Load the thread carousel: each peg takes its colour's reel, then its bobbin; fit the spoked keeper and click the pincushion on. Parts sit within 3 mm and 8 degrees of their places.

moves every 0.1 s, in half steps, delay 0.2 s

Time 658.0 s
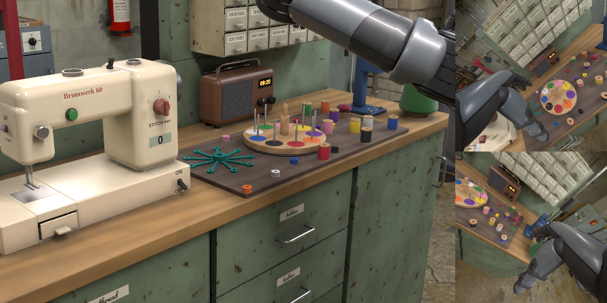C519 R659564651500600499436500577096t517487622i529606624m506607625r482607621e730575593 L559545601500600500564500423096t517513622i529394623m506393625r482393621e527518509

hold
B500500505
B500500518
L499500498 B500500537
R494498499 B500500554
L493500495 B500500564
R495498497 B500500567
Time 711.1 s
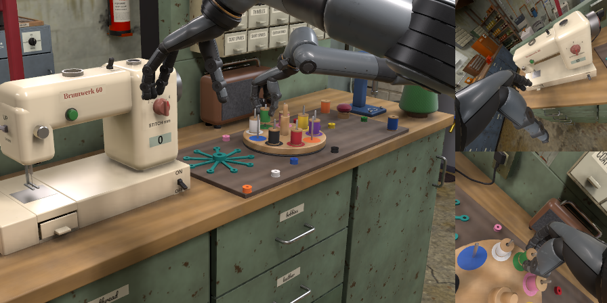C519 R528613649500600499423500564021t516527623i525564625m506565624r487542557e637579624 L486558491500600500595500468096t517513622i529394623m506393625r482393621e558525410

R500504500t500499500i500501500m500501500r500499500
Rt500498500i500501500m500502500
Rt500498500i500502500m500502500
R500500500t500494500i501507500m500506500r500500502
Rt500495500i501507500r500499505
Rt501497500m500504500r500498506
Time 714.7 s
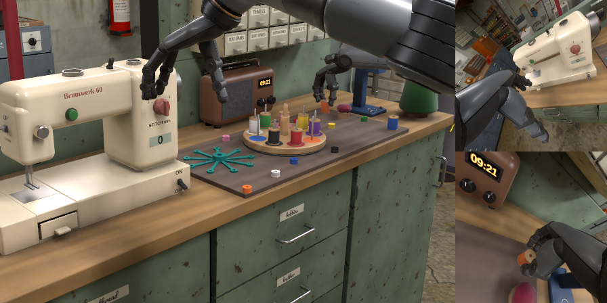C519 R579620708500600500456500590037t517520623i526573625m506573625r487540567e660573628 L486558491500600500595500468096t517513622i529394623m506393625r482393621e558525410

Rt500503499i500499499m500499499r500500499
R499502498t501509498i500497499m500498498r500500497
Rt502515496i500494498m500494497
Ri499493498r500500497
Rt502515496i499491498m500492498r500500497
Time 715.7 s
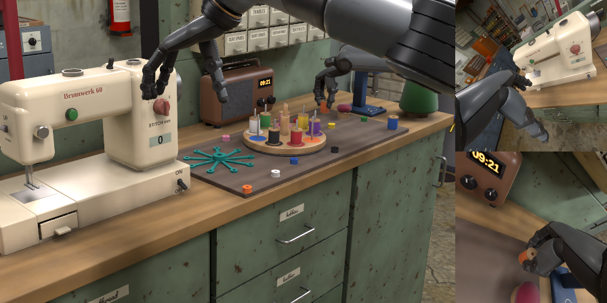C519 R579619707500600500455500589022t517528623i525566625m506566625r487540560e662573628 L486558492500600500595500468096t517513622i529394623m506393625r482393621e558525410

R479456411500490500500
R477460405500490500500
R476464404500488500500t501516496r500501499e526482500
R474466405499488498500
R477468405499490498500
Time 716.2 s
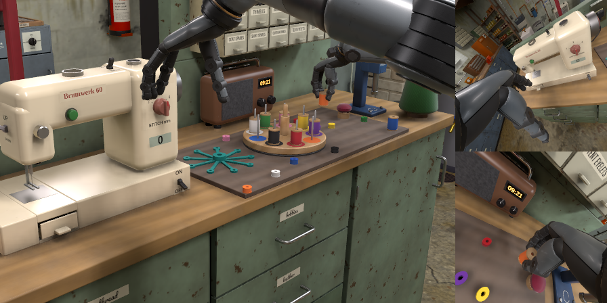C519 R574608686500600501447499585022t517527623i525566625m506566625r487541558e671569628 L486558491500600500595500468096t517513622i529394623m506393625r482393621e558524410

R474470402498490501500
R474470402498488501500
R474472402499488498500
R474476402499490498500
R474478402497490500500
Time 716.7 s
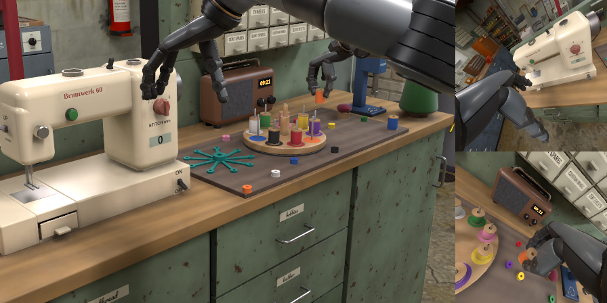C519 R568600660499600501438499579022t516528623i525566625m506566625r487542557e672568628 L486558491500600500595500468096t517513622i529394623m506393625r482393621e558524410

R476482401497488500500e480504504
R476486401500488500500e473504504
R475494407500490500500
R477502415499490498500
R485512440497490500500
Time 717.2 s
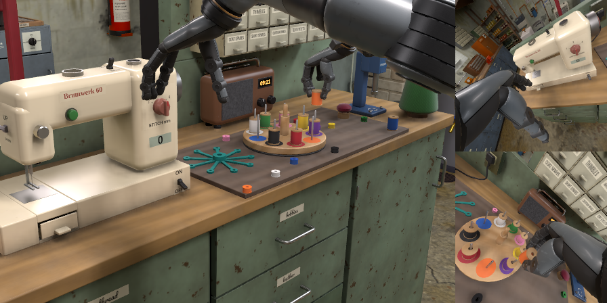C519 R561595633500600501431499572022t516528623i525566625m506566625r487542557e665570629 L486558491500600500595500468096t517513622i529394623m506393625r482393621e558525410

R492518468498492501500
R500514490
hold
R501500502
L500500500
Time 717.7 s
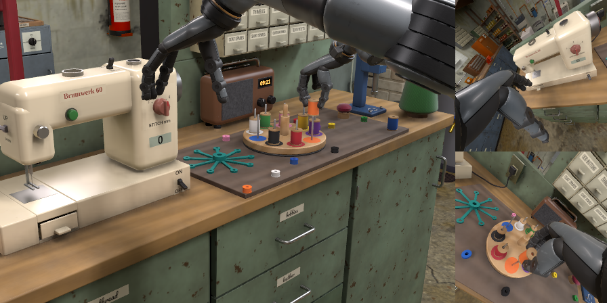C519 R558598622500600500426500568022t516528623i525566625m506566625r487542557e663573628 L486558491500600500595500468096t517513622i529394623m506393625r482393621e558525410

R499500498
hold
R499500498
R499502498
R499506498
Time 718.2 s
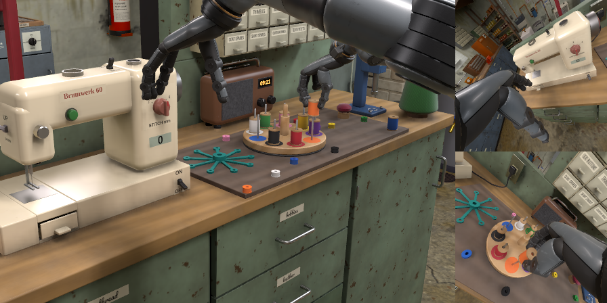C519 R558598621500600500426500568022t516528623i525566625m506566625r487542557e663573628 L486558492500600500595500468096t517513622i529394623m506393625r482393621e558525410

R499510498
R500518500
R500528500
R500540500
R500552500
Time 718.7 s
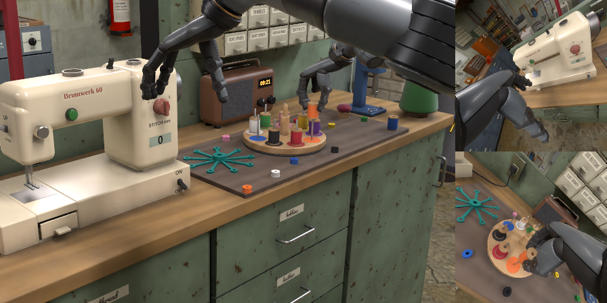C519 R558601621500600500426500568022t516528623i525566625m506566625r487542557e663574628 L486558492500600500595500468096t517513622i529394623m506393625r482393621e558525410

R500554500
R500544500
R500532500t501508498i500496499m500496499
R500520500t501500500i500499500m500499500
Rt500499500i500501500m500501500
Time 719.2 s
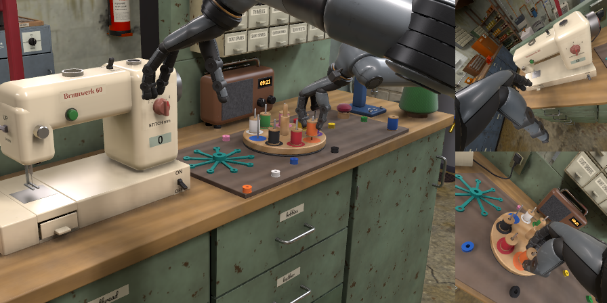C519 R558613621500600499426500568022t516528623i525566625m506566625r487542557e665579626 L486558492500600500595500468096t517513622i529394623m506393625r482393621e558525410

Rt500499500i500502500m500502500
Rt500499500i500503500m500503500
R500502500t500498500i500503500m500503500
Rt500494500i500505500m500506500r500499504
Rt500495500r500498506
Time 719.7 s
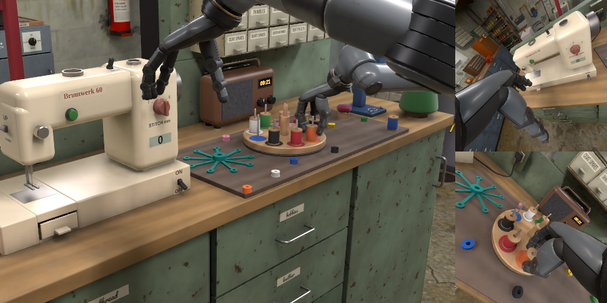C519 R558615621500600499426500568028t516525623i526570625m506569625r487542557e665579626 L486558492500600500595500468096t517513622i529394623m506393625r482393621e558525410

Rr500498506
Rr500499505
R501490502r500500504
R501476502500504500500
R509454505500506500500t500498500i500502500m500501500e499478508
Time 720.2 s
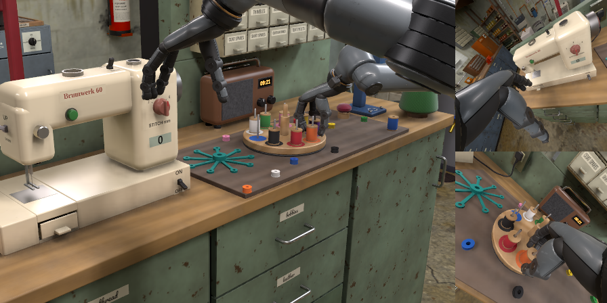C519 R558615621500600499426500568038t516520623i526574625m506574625r487540565e665579626 L486558492500600500595500468096t517513622i529394623m506393625r482393621e558525410

R520432512500508500500e507464512
R539426525500510500500i500501500
R557440538500510500500
R573462549500508500500
R580480553502508499500
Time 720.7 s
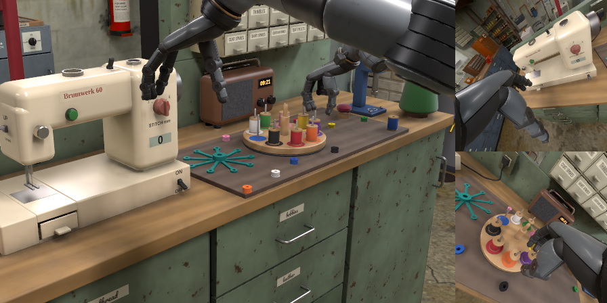C519 R566599627499600500432500573040t516518623i526575625m506575625r487540566e671570628 L486558491500600500595500468096t517513622i529394623m506393625r482393621e558525410

R581494555502510499500
R581504555499510498500
R581514555499508498500 L499500498
R581520555502510499500
R582524557502510499500
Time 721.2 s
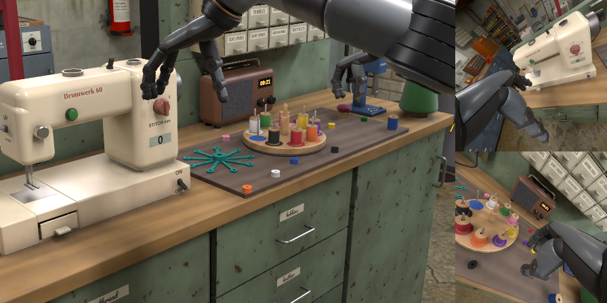C519 R588598641499600499438500578041t516518623i526575625m506575625r487540566e694565620 L486558491500600500595500468096t517513622i529394623m506393625r482393621e558525410

R582526557502510499500
R581530555502510499500
R580534553500510497500
R577536550499510498500
R571536545500510500500
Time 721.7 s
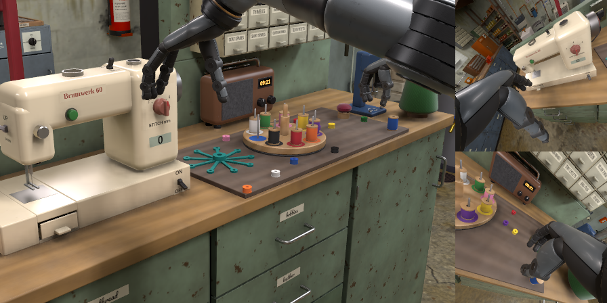C519 R609606657500600500445500584041t516518623i526575625m506575625r487540566e708575606 L486558491500600500595500468096t517513622i529394623m506393625r482393621e558525410

R555532535502508499500
R535526523502506499500e514500483
R517516512500506500500e506498492
R507506505
hold
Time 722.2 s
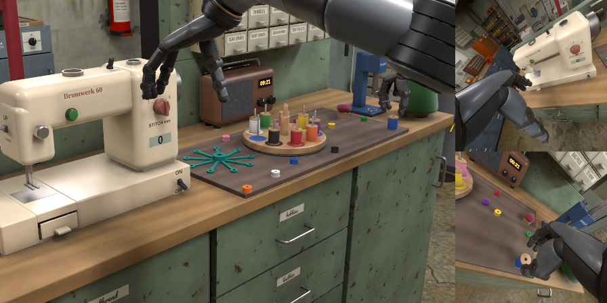C519 R622613665500600500451500587041t516518623i526575625m506575625r487540566e713577599 L486558491500600500595500468096t517513622i529394623m506393625r482393621e558524410

hold
R499514498
R499528498
R497534500
R498530501t501503500i500496500m500496500
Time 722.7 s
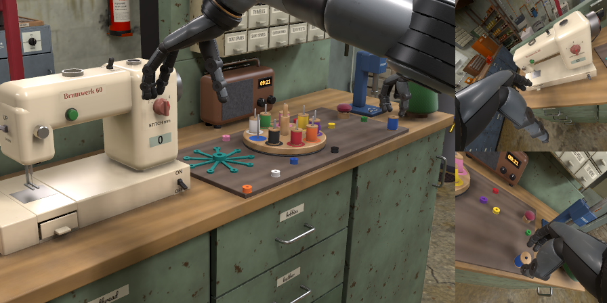C519 R622616665500600499452500588041t516518623i526575625m506575625r487540566e713578599 L486558491500600500595500468096t517513622i529394623m506393625r482393621e558524409

R500522500t501509500i499491500m500491500
R500512500t500512500i499487500m500488500
Rt500510500i499494499m500494499
Rt500499500
R502502499t501505498i500497499m500496498r500500499
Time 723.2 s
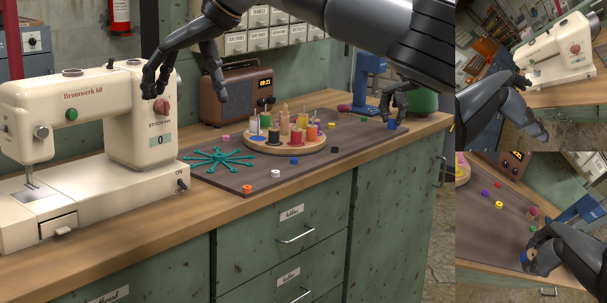C519 R622621665499600500452500588023t517526624i525565625m506566625r487540566e712580598 L486558491500600500595500468096t517513622i529394623m506393625r482393621e558524409

Rt501512496i499494498m500493497r500500497
R500500500t502517495i499492498m500492497
Rm500492497r500500497
R500496500500498500500t501515496m500491497r500500497
R496484498500494500500r500500497
